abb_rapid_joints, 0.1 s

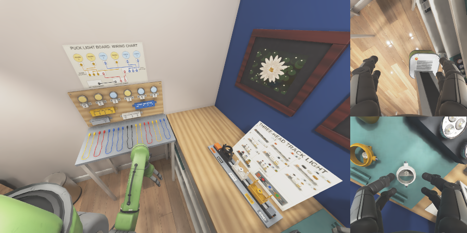R joints 64 19 38 47 132 131 1, 310 -666 87, 0 0 -100, 39 92 0, 57, tips 19 -36 147, 18 37 146, -18 37 146, -18 -36 147. L joints 8 -26 49 94 67 -156 148, 390 242 78, 0 0 -100, 0 -100 0, 126, tips 18 74 147, 18 -74 147, -18 -74 147, -18 74 147. Torso joints 775. Base. Camera 116 16 794, 77 17 -62, 22 -98 0
T_ROB_R: MoveAbsJ [63.9,19.3,37.6,47.2,132.3,131.2,1.0], vmax, fine, tool0;
T_ROB_R: g_MoveTo 57.2;
T_ROB_R: Set_thumb [19.0,-36.5,146.6];
T_ROB_R: Set_index [18.4,36.7,146.2];
T_ROB_R: Set_middle [-18.4,36.9,146.1];
T_ROB_R: Set_ring [-18.4,-36.5,146.7];
T_ROB_L: MoveAbsJ [8.5,-26.4,48.6,93.8,67.0,-156.1,148.4], vmax, fine, tool0;
T_ROB_L: g_MoveTo 126.1;
T_ROB_L: Set_thumb [18.4,74.0,146.6];
T_ROB_L: Set_index [18.4,-74.1,146.5];
T_ROB_L: Set_middle [-18.4,-74.1,146.5];
T_ROB_L: Set_ring [-18.4,74.1,146.5];
Set_torso [774.9];
Set_base [0.0,0.0,0.0];

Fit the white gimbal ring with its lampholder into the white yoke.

T_ROB_R: MoveAbsJ [64.6,20.2,35.8,47.2,133.7,128.8,2.7], vmax, fine, tool0;
T_ROB_R: g_MoveTo 57.3;
T_ROB_R: Set_thumb [19.2,-36.7,146.1];
T_ROB_R: Set_index [18.4,36.7,146.1];
T_ROB_R: Set_middle [-18.4,37.2,146.2];
T_ROB_R: Set_ring [-18.4,-37.3,146.2];
Set_base [-0.1,-0.1,0.0];
